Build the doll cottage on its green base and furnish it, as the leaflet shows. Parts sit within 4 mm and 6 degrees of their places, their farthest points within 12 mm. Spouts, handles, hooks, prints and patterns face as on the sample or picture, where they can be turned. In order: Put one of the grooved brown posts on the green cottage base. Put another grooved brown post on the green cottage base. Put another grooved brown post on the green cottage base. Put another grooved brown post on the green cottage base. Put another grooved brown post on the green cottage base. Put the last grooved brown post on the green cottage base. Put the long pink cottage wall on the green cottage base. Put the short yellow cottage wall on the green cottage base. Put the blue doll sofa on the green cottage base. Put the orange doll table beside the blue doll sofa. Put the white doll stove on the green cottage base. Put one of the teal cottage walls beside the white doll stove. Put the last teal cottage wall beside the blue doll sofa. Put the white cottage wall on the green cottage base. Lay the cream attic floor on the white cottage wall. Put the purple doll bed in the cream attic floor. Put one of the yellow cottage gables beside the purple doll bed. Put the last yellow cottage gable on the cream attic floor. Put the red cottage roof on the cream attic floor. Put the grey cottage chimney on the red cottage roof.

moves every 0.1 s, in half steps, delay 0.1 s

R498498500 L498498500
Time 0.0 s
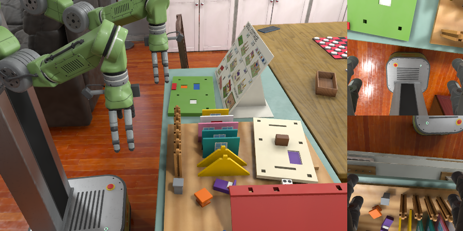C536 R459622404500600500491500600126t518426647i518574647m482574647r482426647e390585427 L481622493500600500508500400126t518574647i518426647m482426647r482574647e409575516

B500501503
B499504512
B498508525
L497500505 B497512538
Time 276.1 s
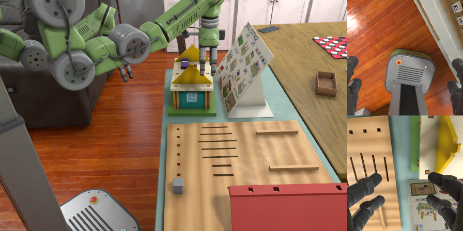C536 R527615475498600502507498600064t519460646i518540646m482540646r482460646e464575437 L429642532500600500581500441126t518574647i518426647m482426647r482574647e366601494

R554500385
R552498385
R550498385500498498500
R548498386
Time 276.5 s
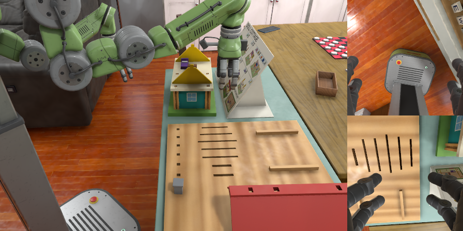C536 R539615450498600502506498600064t519460646i518540646m482540646r482460646e469574428 L429642532500600500581500441126t518574647i518426647m482426647r482574647e366601494

R546498382
R543496380
R542496381498498498500
R538498381
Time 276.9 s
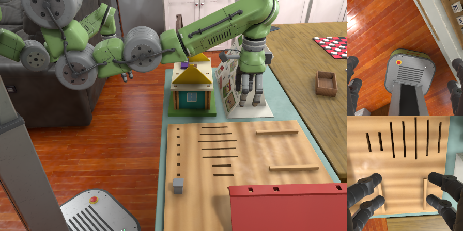C536 R550615424498600503505498600064t519460646i518540646m482540646r482460646e477571419 L429642532500600500581500441126t518574647i518426647m482426647r482574647e366601494

R535500380
R533508378500500498500
R533518378499498496500
R531538379e532498443
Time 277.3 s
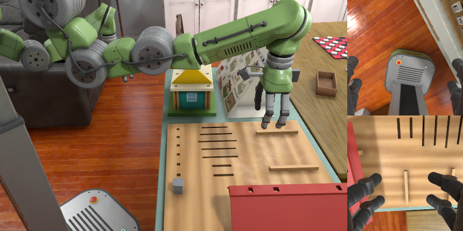C536 R558617397498600503504497600064t519460646i518540646m482540646r482460646e485569407 L429642532500600500581500441126t518574647i518426647m482426647r482574647e366601494

R527558381e532506443
R521570393
R516574410
R511564437
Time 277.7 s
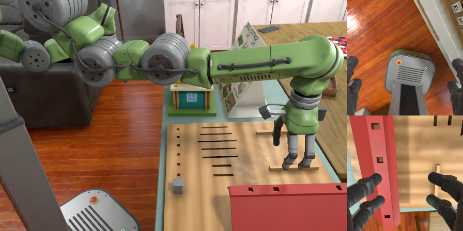C536 R564630372498600503503497600064t519460646i518540646m482540646r482460646e492570395 L429642532500600500581500441126t518574647i518426647m482426647r482574647e366602494

R505550462
R503530485
R500514498500498498500
R498504500
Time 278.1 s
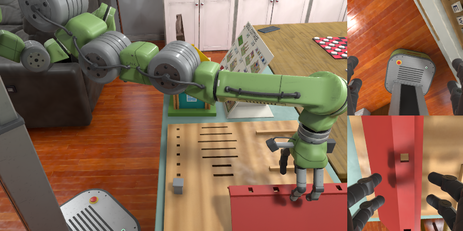C536 R565640365499600503503497600064t519460646i518540646m482540646r482460646e494572392 L429642532500600500581500441126t518574647i518426647m482426647r482574647e366602494

hold
hold
hold
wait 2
R496496503
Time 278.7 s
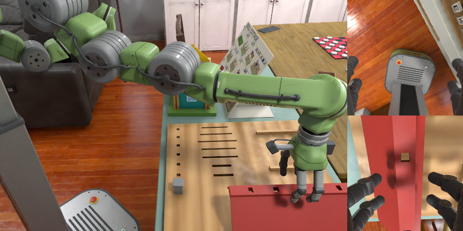C536 R566640365499600503502497600064t519460646i518540646m482540646r482460646e494572392 L429642532500600500581500441126t518574647i518426647m482426647r482574647e366602494

R494496503
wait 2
R498498500
Rt500503500i500497500m500497500r500503500
R498502500500500498500t500508500i500491500m500492500r500508500
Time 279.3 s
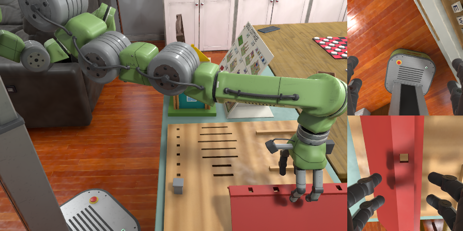C536 R565640365499600503502497600063t519460646i518540646m482540646r482461646e494572392 L429642532500600500581500441126t518574647i518426647m482426647r482574647e366602494

R498508500498500498500t500512500i500488500m500488500r500512500
R498514500t500512500i500488500m500488500r500512500
R498514502t500512500i500488500m500488500r500512500
R498512500t500505500i500495500m500495500r500504500
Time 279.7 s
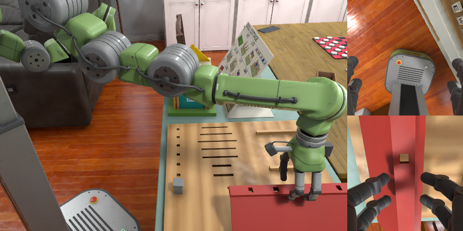C536 R565643365500600502502498600036t519475646i518526646m482527646r482474646e494574392 L429642532500600500581500441126t518574647i518426647m482426647r482574647e366602494

R498508500t500506499i500491498m500490498r500510498
Rt500514495i500479493m500479493r500521493
Rt500522491i500469486m500469486r500532486
Rt500522491i500470486m500469486r500531486
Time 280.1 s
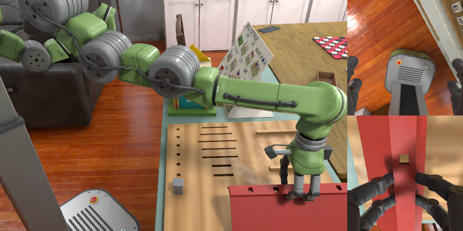C536 R566645365500600502502498600024t519480646i518520645m482520645r482480645e494574392 L429642532500600500581500441126t518574647i518426647m482426647r482574647e366602494

hold
Ri500470486
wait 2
R496492501
R496484501
R496462501
R496440503
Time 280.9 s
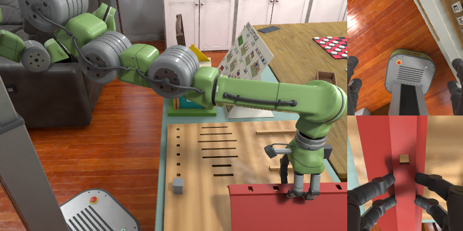C536 R565643365500600502502498600024t519480646i518520645m482520646r482480645e493573392 L429642532500600500581500441126t518574647i518426647m482426647r482574647e366602494

R499422508500498500500
R504412520500496500500
R512408545500490500500
R519408574500484500500e516460534
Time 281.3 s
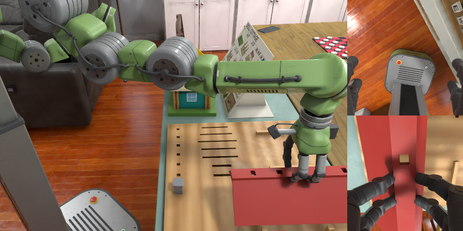C536 R567626368501600502500498600024t519480646i518520645m482520646r482480645e494566395 L429642532500600500581500441126t518574647i518426647m482426647r482574647e366602494

R526408601500478500500e523458547
R528406621500474500500e526452556
R523408630500472500500e527452560
R519408631500470500500
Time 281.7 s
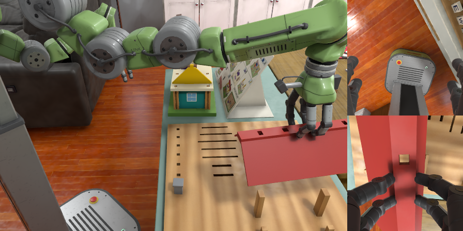C536 R573607391500600501483499599024t519480646i518520645m482520646r482480645e498557406 L429642532500600500581500441126t518574647i518426647m482426647r482574647e366602494

R513408630500470500500e524444563
R507408627500470500500
R498418624500470500500e513448563
R491432621500472500500
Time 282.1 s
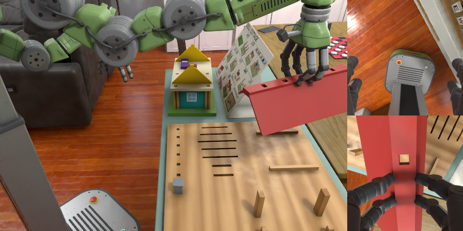C536 R576588419500600501461499592024t519480646i518520645m482520646r482480645e501545420 L429642532500600500581500441126t518574647i518426647m482426647r482574647e366601494

R487454620500472500500
R482474617500470500500
R474488616500470500500
R468496614500470500500e490510559
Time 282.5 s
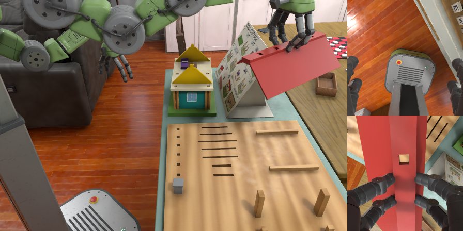C536 R573580446499600500441499581024t519480646i518520645m482520646r482480645e500539434 L429642532500600500581500441126t518574647i518426647m482426647r482574647e366601494

R461498611500470500500e486514557
R456498607502472500500e479506555
R450494607502472498500
R444496606500470500500
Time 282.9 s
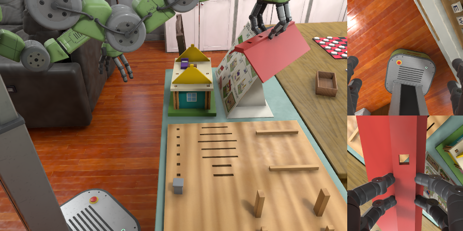C536 R565580470499600500425499566024t519480646i518520645m482520646r482480645e496541446 L429642532500600500581500441126t518574647i518426647m482426647r482574647e366602494

R437496603500470500500
R431498602500472500500
R424498599500472500500
R418498596500470500500
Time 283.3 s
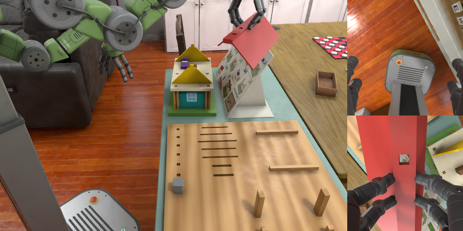C536 R552580493500600500412500548024t519480646i518520645m482520646r482480645e488542457 L429642532500600500581500441126t518574647i518426647m482426647r482574647e366602494

R411508595500470500500
R407520594500470500500
R402540589502472500500
R403558582502472500500
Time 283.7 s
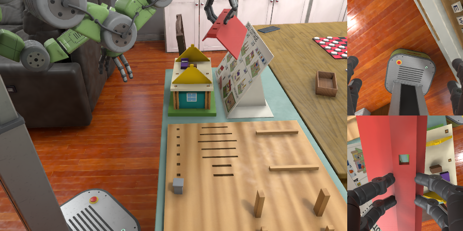C536 R533583514500600499404500527024t519480646i518520645m482520646r482480645e477547466 L429642532500600500581500441126t518574647i518426647m482426647r482574647e366602494

R413574569500476500500e455558531
R426582554500482500500e462560523 Le502500502
R449584536500488500500
R471578517502492502500
